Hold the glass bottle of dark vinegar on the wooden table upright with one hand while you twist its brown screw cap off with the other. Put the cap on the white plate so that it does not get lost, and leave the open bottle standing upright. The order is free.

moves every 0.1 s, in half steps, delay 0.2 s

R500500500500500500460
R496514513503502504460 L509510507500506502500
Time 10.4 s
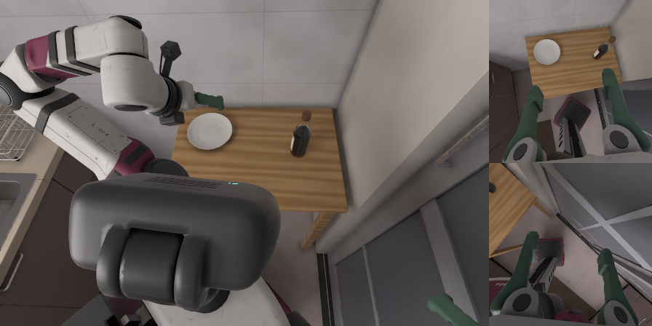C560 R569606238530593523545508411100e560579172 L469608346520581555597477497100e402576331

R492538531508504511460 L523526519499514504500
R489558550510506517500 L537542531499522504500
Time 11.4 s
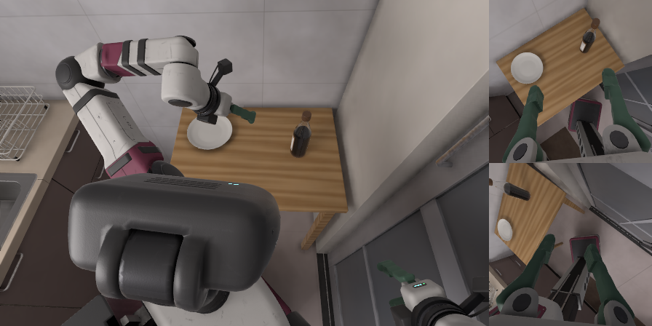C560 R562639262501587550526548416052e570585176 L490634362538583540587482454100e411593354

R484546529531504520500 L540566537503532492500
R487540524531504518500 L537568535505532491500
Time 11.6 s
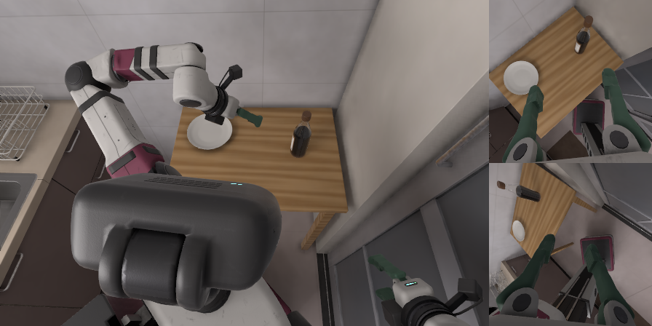C560 R560646266495580560520559422052e574594175 L494642367545582535580481444100e411600357

R489536522531506518500 L535570535507530491500
R490532526529508518500 L533570536506528489500
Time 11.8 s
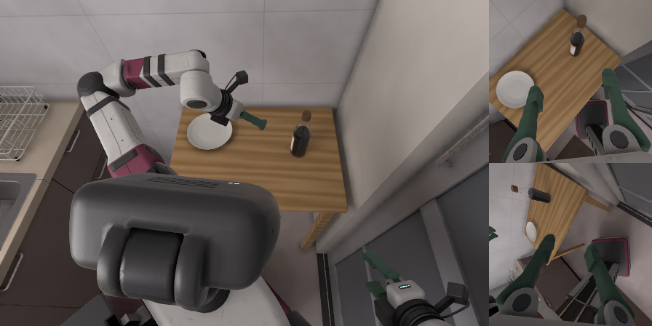C560 R559650269490572569514570430052e575605173 L499650371551580530572479434100e411611359

R489530534527508516500 L533568534508528487500
R492526544522508515500 L529568532510526486500
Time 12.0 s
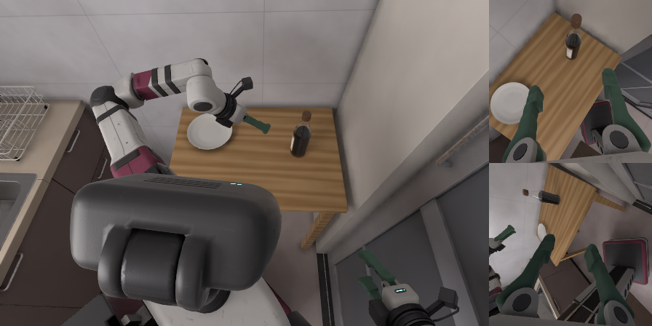C560 R558654272487562577507578438052e575621171 L502657374558578526563478426100e412623359

R493522551516508516500 L526568529510522484500
R493518564510508517500 L526564529510520484500
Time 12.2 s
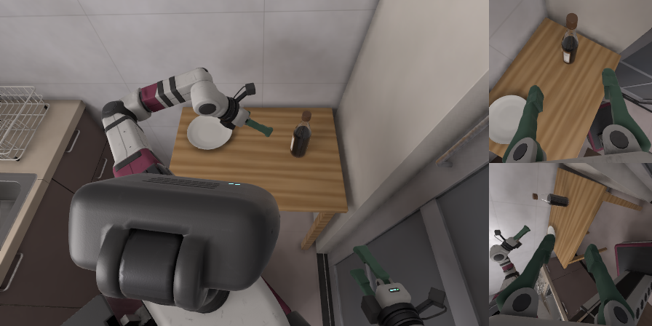C560 R557657276486554583501584446052e572642174 L506665378564574522554477419100e412634358

R493514578507510517500 L524560527510518486500
R491512590500510516500 L524560525512518486500
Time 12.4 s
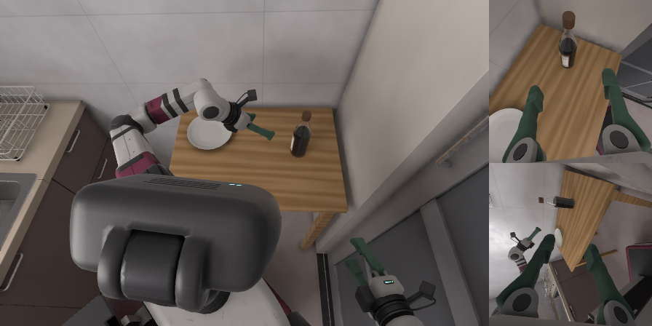C560 R556659283486549586494586450052e568660183 L509672381570569519546477414100e414645354

R490508598494508515500 L523558521512516486500
R489502603488508516500 L525554519512514486500
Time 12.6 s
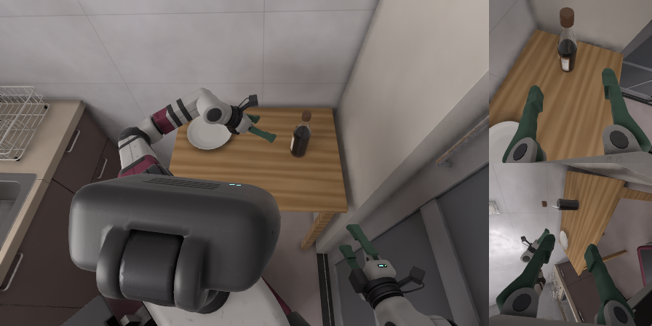C560 R555661293486547587486586451052e563674200 L511679383574565517539479410100e417654351

R489498603484510514500 L525552519512512488500
R488496601477510511500 L525550517514512488500
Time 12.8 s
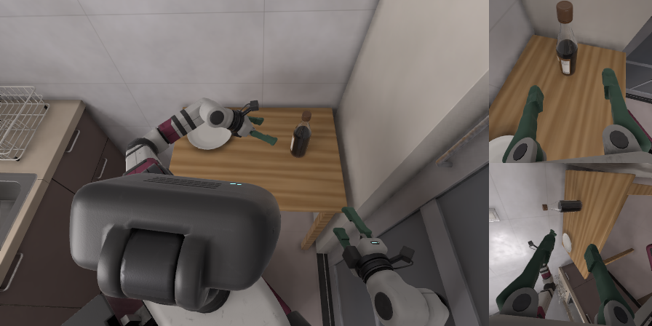C560 R554661305486549586479583448052e558681220 L514685385579560515533481407100e420661347

R488492601473508510500 L526548514514510488500
R488490599471508508500 L526544514514510488500
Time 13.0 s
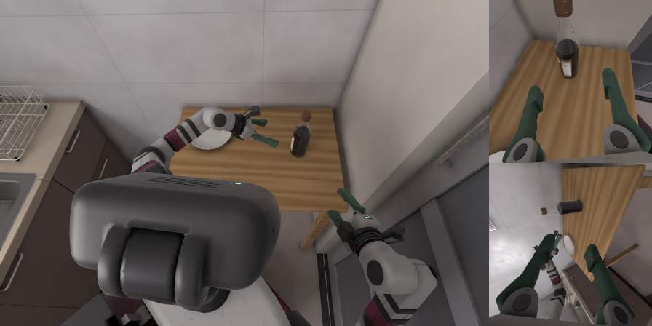C560 R553661316486556582473578443052e554680239 L517691387582555514527484405100e424667344

R488490597467508507500 L528542514514510488500
R489488589464506503500 L532538512516508488500
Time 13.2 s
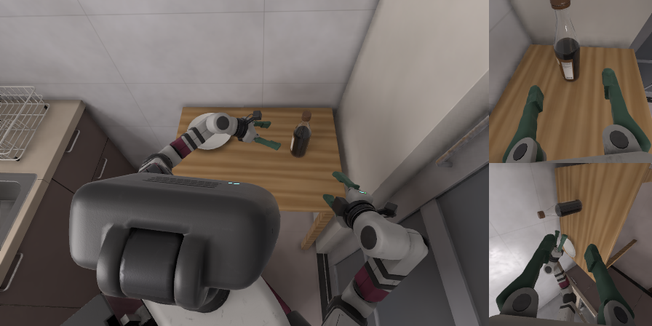C560 R551660328486564576469570435052e551676254 L520696389585551514523488403100e429671342

R491488580465506499500 L534532509516508488500
R493488566465506497500 L531524506514508488500
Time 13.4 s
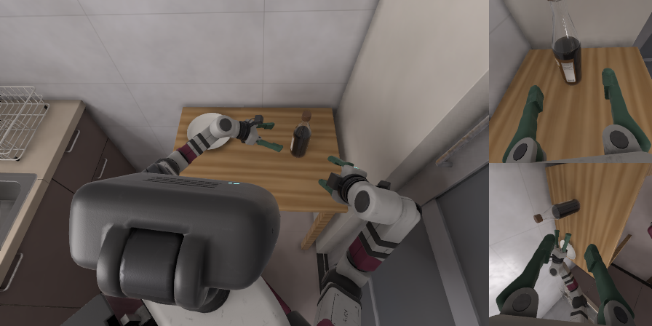C560 R550659338486574566467559427052e550667267 L523700390588546513519492402100e434674340

R498488555465504495500 L527516504513506490500
R504486544465504495500 L518506501509502495500
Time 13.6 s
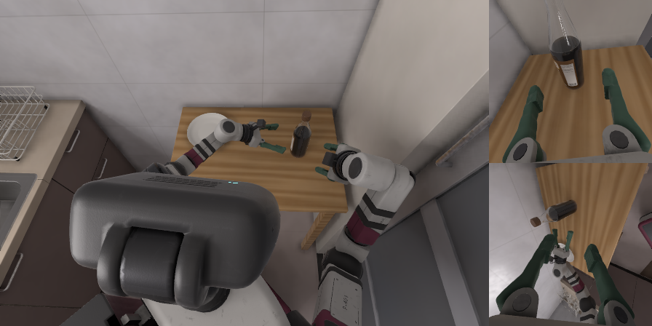C560 R549658346488582555465549420052e550658276 L527703391591540513515497401100e439676339

R505484534467504495500 L508502501504500497500
R507482521467504495500
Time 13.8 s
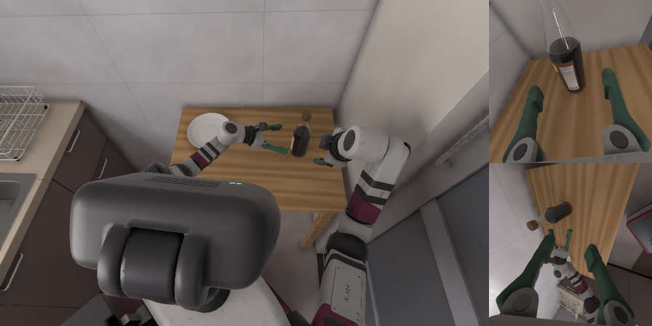C560 R549657351490590543465537414052e552648282 L529704391592538513514500401100e442677338

R508482513467504495500
R511480505467504495500
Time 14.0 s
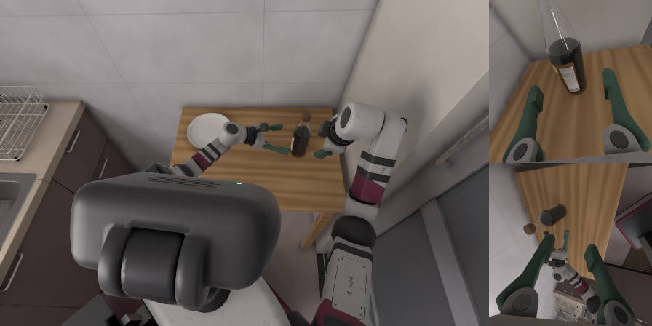C560 R549655353492595531465526410052e553637287 L530704392592537513514500401100e442677338

R509478495469504492500
R506478489473504492500
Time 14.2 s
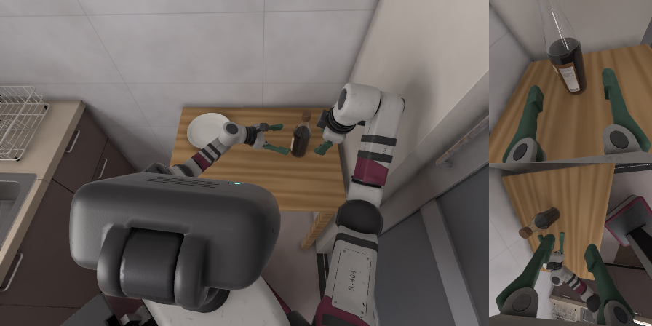C560 R549653354495598517464514408052e552626290 L529704392592537513514500401100e442677338

R504482487479504493500
R503488490487502496500
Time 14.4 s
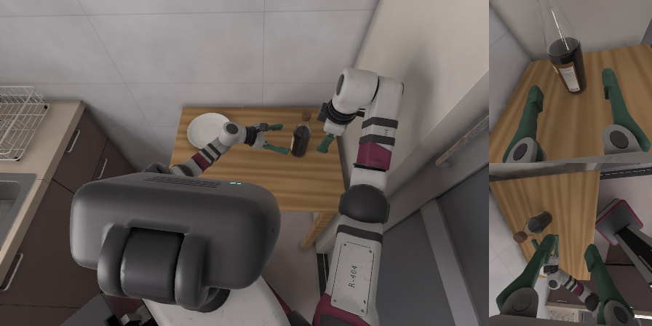C560 R550651353498600506463505407052e551615292 L529704392592537513514500401100e442677338

hold
hold
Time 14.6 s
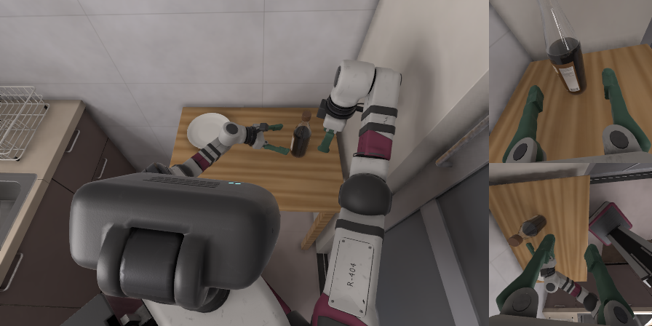C560 R550650351500600500463500407052e549609293 L529704392592537513514500401100e442677338

R502500500
hold
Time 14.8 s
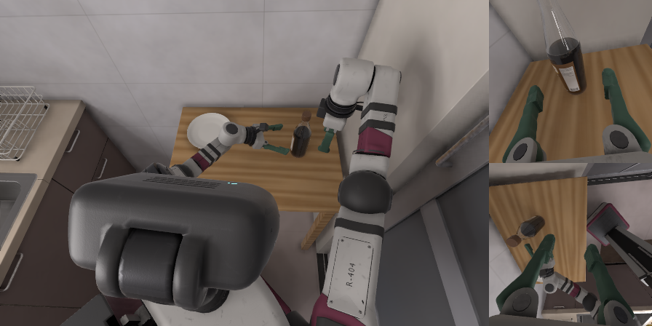C560 R550649351500600500463500407052e549609293 L529704392592537513514500401100e442677338

L500498500500500500486
R500500500500508500500 L512510502
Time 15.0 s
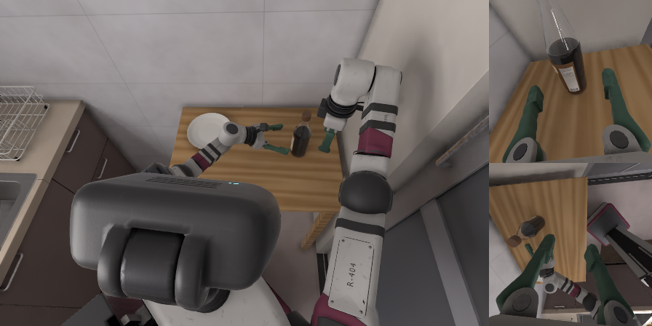C560 R550649351500600500463500407052e549609293 L530704392592537513514500401100e442677338

R500500500500518500500 L533528507
R502500500500530500500 L556538510
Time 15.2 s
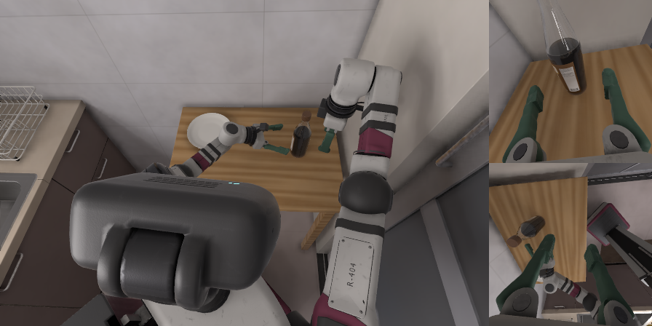C560 R550649351500600500460500408052e549609293 L530705392592537513514500401100e444678338

R502500500498542500500 L575536513
R502500500498550500500 L572530512500498502460
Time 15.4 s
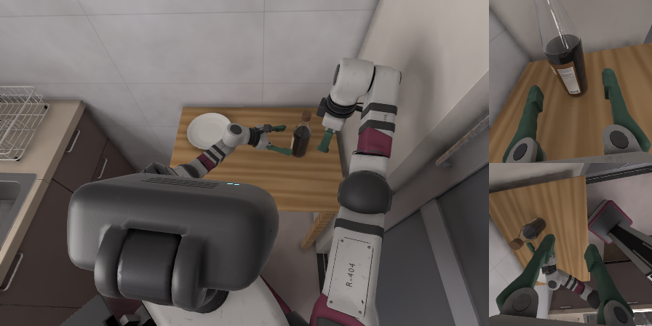C560 R550649351500600500451500413052e549609293 L536709393592537513514500401097e451678339

R500500498500550500500 L555522506500498502460
R498498498502550500500 L531514504500500502460
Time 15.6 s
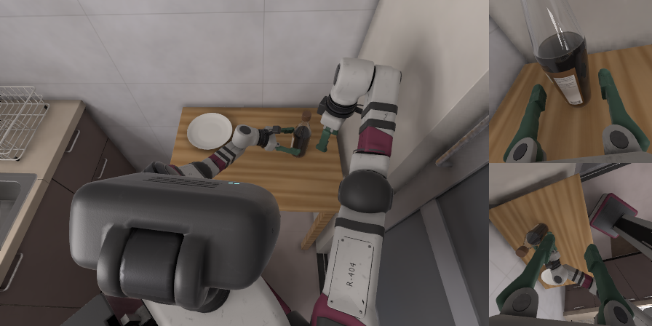C560 R551649351500600499435500424052e548608293 L545713394592537513514500401081e461676341

R498498498500550500500 L510504503500500502460
R498500500500550500500 L500502502500498502460
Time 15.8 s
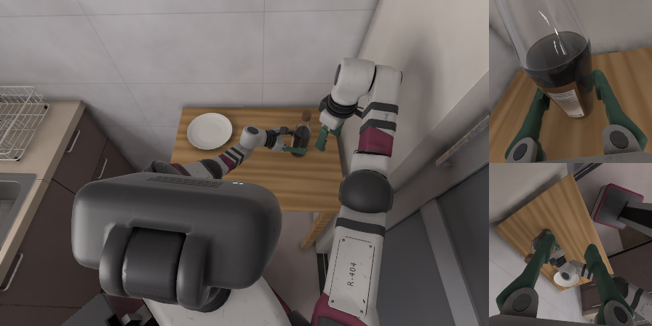C560 R551649351500600500421500438052e549609293 L549714394592537512513500401065e466674341

R500502502500552500500 L500502502500498500490
R502502500500550500500 L500502502500500500490
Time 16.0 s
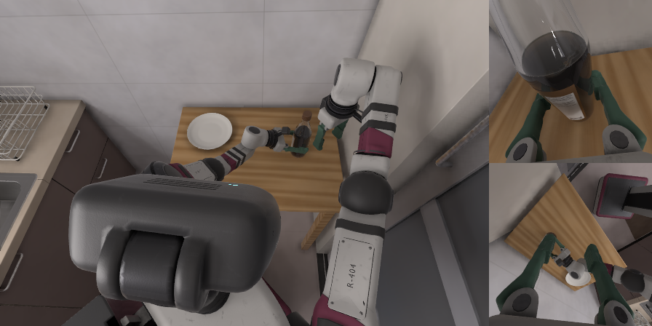C560 R550649351500600500411500455052e549609293 L549714394592537513514500401065e466674341

R502500500500550500500 L500502502500500500490
R500500502500544500500
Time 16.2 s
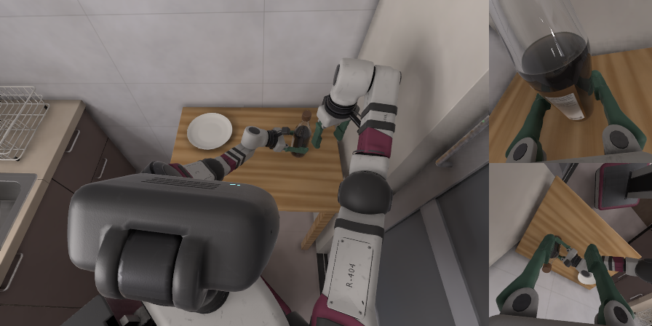C560 R550649351500600500404500473052e549610293 L549714394592537513514500401064e466674341

R500500502500534500500
R500502502500520500500 L500496502
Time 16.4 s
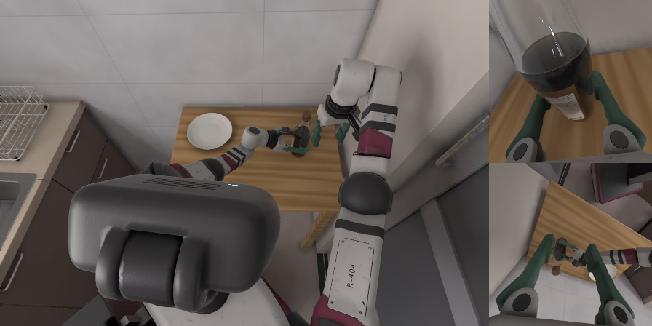C560 R550649351500600500400500490052e549609293 L549714394592537513514500401064e466674341

L500490502
L500478502
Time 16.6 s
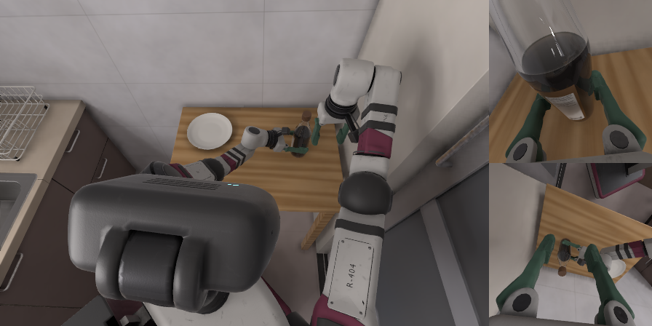C560 R550649351501600500400501499052e549610293 L549714394592537513514500401064e466674341

L500464500
R497496494500500500500 L499468496
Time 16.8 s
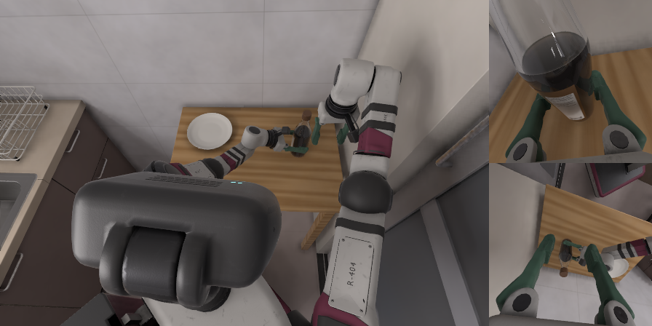C560 R551650352500600500400500499052e549610293 L549713395592538513514500401064e465675341

L497480496
hold
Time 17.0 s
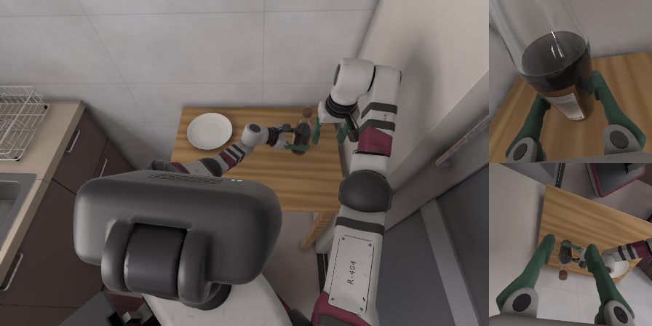C560 R550650352500600500400500499052e549609293 L549710395592538513514500401064e463675342

L500494498
hold
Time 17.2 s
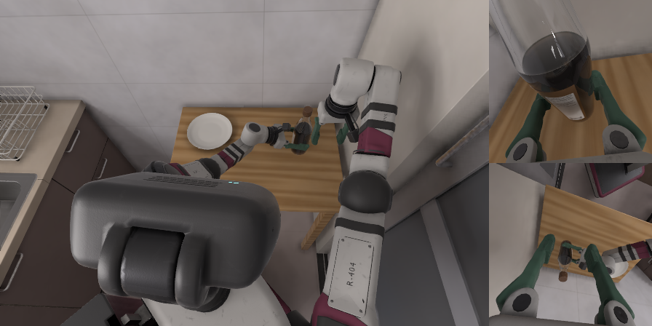C560 R550649351500600500400500499052e549609293 L549709395592537513514500401064e463675342

hold
hold
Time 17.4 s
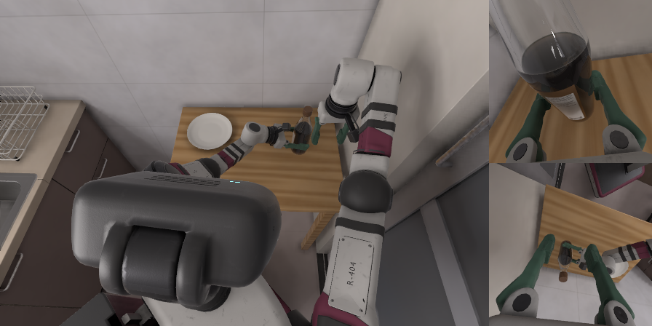C560 R551650352500600500400500499052e549609293 L549709395592537513514500401064e463675342

hold
L499492496
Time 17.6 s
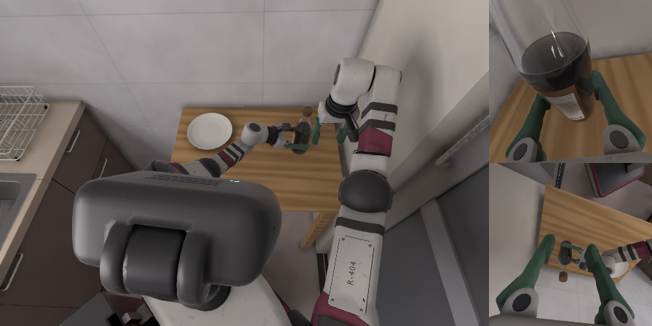C560 R551650352500600500400500499052e549609293 L549709395592537513514500401064e463675342

hold
hold
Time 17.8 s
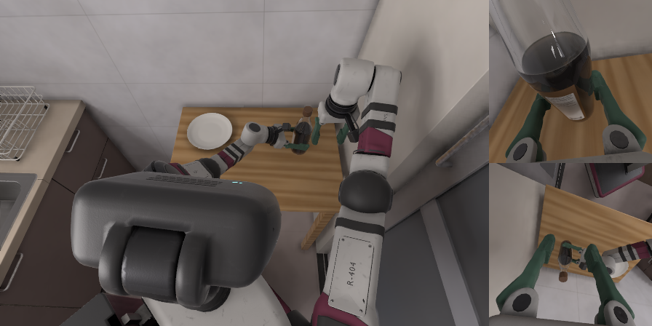C560 R551650351500600500400500499052e549609293 L549709395592537513514500401064e463675342

L500488474
L504480445
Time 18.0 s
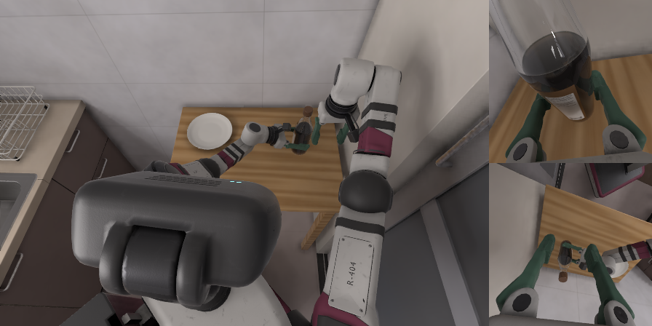C560 R551650352500600500400500499052e549609293 L549709395592537513514500401064e463675341

L507474422
L509470410
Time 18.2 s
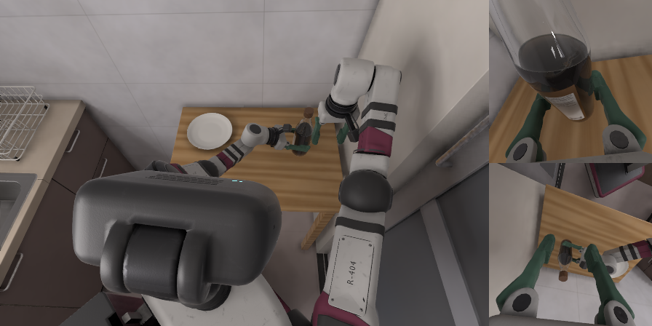C560 R551650352500600500400500499052e549609293 L550707389592538513514500401064e459678338

L510468402
L509466398
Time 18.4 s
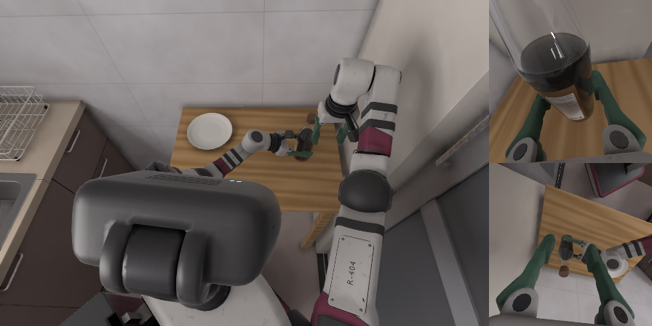C560 R550650351500600500400500499052e549609293 L551705380592538514515500401064e456681332

L510468404
L510472412
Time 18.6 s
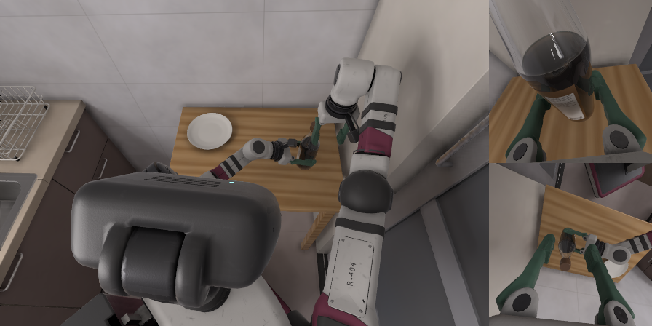C560 R551650351500600500400500499052e549609293 L552701369592538514515501401064e453684326

L507476424498504500500
L506480443
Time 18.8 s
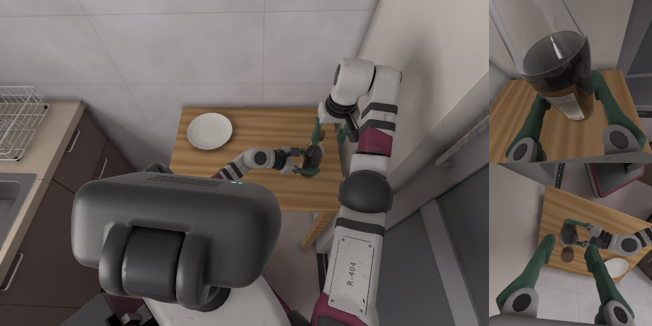C560 R551650351500600500400500499052e549609293 L553699359592537514515501401064e453687319

L504486469
L501492490
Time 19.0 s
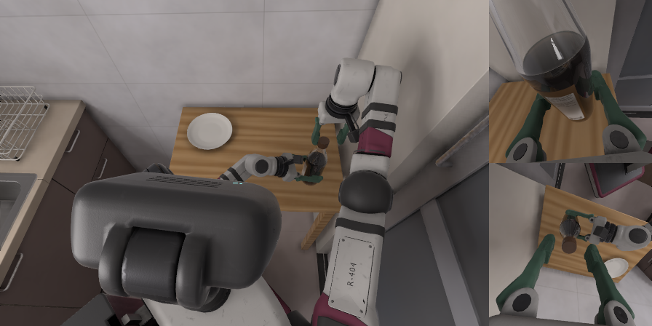C560 R551649351500600500400500499052e549609293 L554697353591538513514500401064e453688315

hold
hold
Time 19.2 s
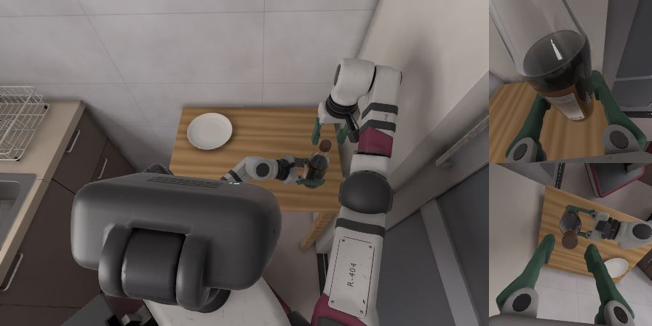C560 R551649351500600500400500499052e549609293 L554696351592538512513500401064e454688314

hold
hold
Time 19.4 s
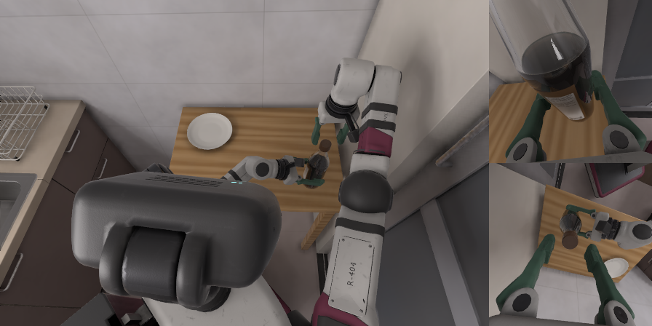C560 R551650352500600500400500499052e549609293 L554696352592538512513500401064e454688314

L499480496
R498498498500500500460 L499466494
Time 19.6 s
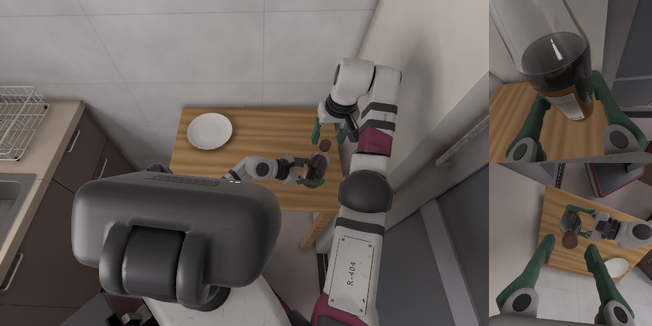C560 R551650351500600500400500499052e549609293 L554696352592538512513500401064e454688314

R498498498500500500460 L499464496
R500498498500500500460 L497470496
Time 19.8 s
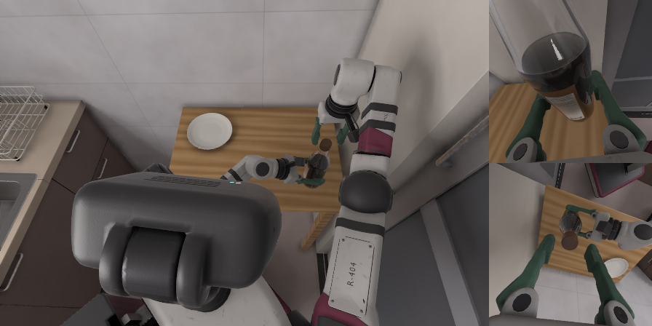C560 R550650351500600500400500499052e549609293 L554693351592538512513500401064e454688315

L497480496
R498498498500500500460
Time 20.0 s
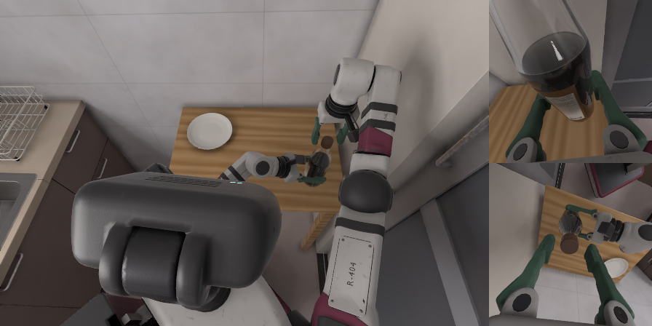C560 R551650351500600500400500499050e549609293 L554690351592538512513500401064e454687316

R498498498500500500460
R498498498502500500465 L500496498
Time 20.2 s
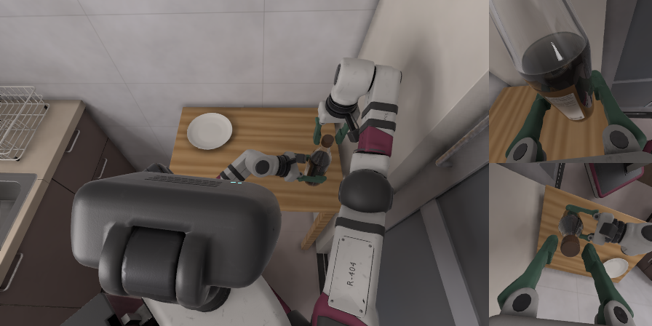C560 R551650351500600499400500499034e549608293 L554690351592538512513500401064e454687317

hold
hold
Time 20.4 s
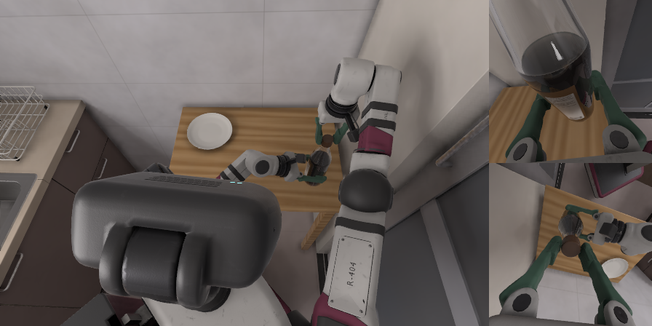C560 R550649352500600500400500499030e549609293 L554690351592538512513500401064e454687317

hold
hold
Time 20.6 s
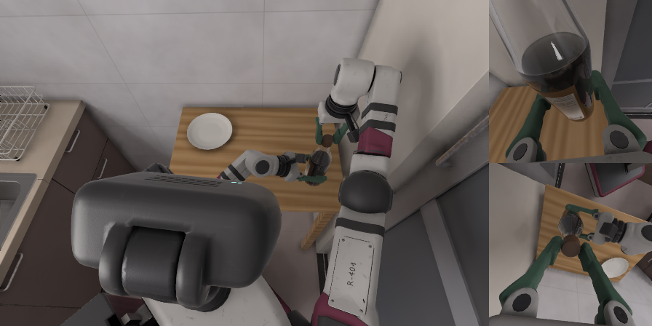C560 R551650352500600500400500499030e549609293 L554690351592538512513500401064e454687317

hold
R497496496 L498498498
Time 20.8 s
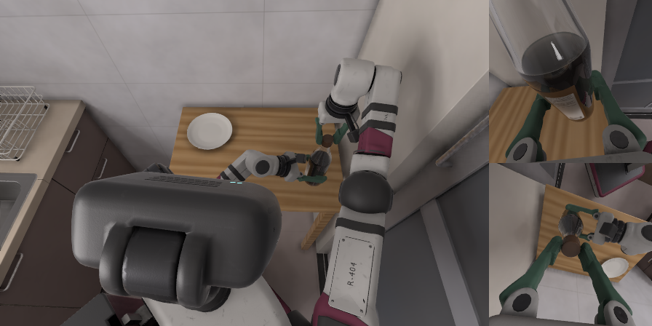C560 R551650351500600500400500499030e549609293 L554690351592538512513500401064e454687317

hold
hold
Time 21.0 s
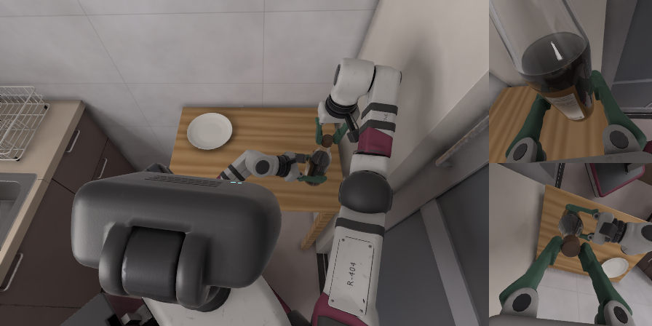C560 R550649351500600500400500499030e549610293 L554689351592538512513500401064e454687317

R497496496500478500500
R497496496500452500500
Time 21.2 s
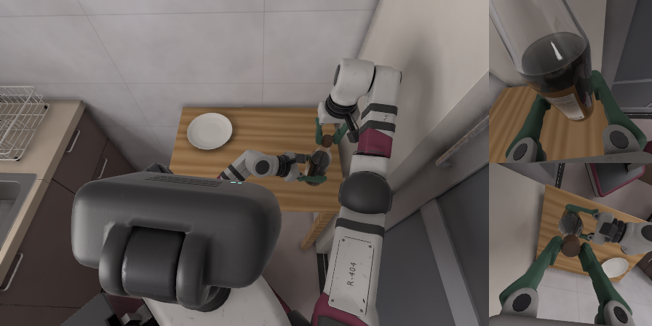C560 R550650351500600500400500499030e549610293 L554690351592538512513500401064e454687316

R497496496498430500500
R497496496500414500500
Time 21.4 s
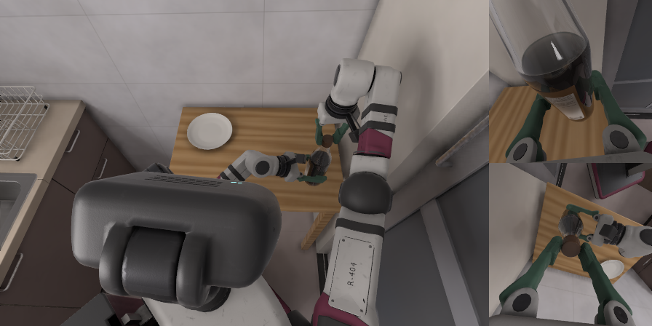C560 R550650351500600500402500483030e549611293 L554690351592538513514500401064e454687316

R497496496500406500500
R500496498500402500500
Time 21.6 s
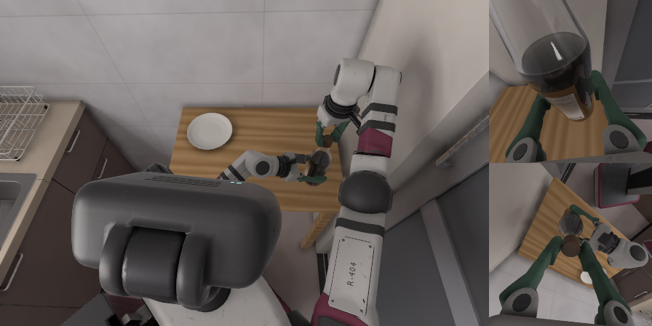C560 R550649351500600500412500452030e549610293 L554690351592538513514500401064e454687316

R500494498500402500500
R500494498502402498500
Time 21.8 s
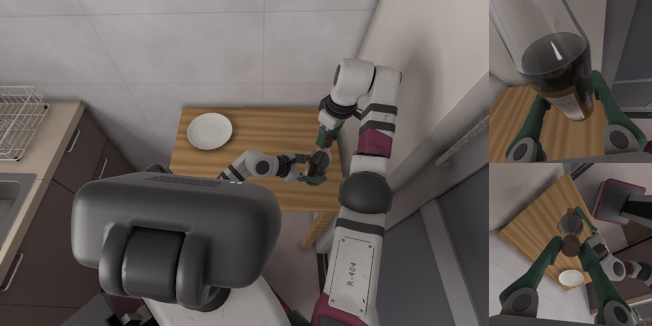C560 R550650351499600500436499424030e549610293 L554690351592538512513500401064e454687317

R500496498502402498500
R500496498502400500500
